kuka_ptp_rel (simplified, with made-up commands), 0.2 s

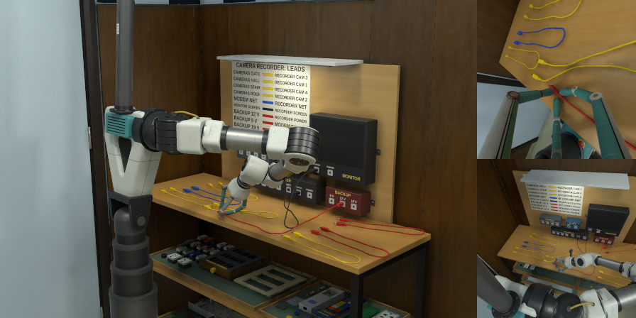R joints 95 62 -123 123 -80 22 -38, 398 -25 17, 12 70 -71, -12 -70 -71, 14, tips 0 -14 200, 11 7 200, -12 7 200. Torso joints 298. Base. Camera -1025 -1635 717, 66 71 -23, 73 -68 -1

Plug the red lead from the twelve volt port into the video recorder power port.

PTP_REL {A1 -0.33, A2 -0.46, A3 -0.02, A4 -0.31, A5 -0.40, A6 -0.44, A7 0.53}
GRIP(14.3)
SET_index({index_x 0.7, index_y -1.0, index_z -0.1})
